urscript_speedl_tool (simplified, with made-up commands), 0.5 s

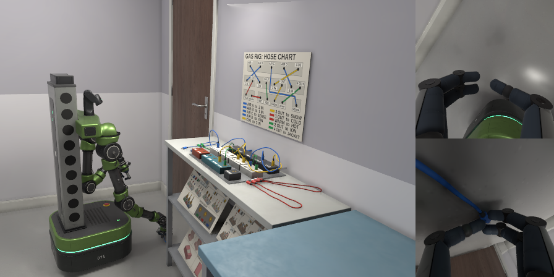R -294 1327 2228, -25 79 57, -94 -33 5, 0, tips 0 -8 127, 12 12 131, -12 2 127. L -651 983 2476, -9 94 33, 87 24 -44, 16, tips 0 17 130, 12 -16 131, -12 -16 130. Base. Camera 1334, 1 24 97, 100 -3 0

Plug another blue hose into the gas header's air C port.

right: speedl(in_tool([-0.039, 0.026, -0.060, 0.00, 0.00, 0.00]), a=5)
right: rq_move(254)
right: set_thumb([0.000, 0.000, 0.000])
right: set_index([0.000, -0.002, 0.000])
right: set_middle([0.000, 0.000, 0.000])
left: speedl(in_tool([0.000, 0.000, 0.000, 0.00, 0.00, 0.00]), a=5)
left: rq_move(222)
left: set_thumb([0.000, 0.000, 0.000])
left: set_index([0.000, 0.000, 0.000])
left: set_middle([0.000, 0.000, 0.000])
set_base([0.000, 0.000, 0.000])
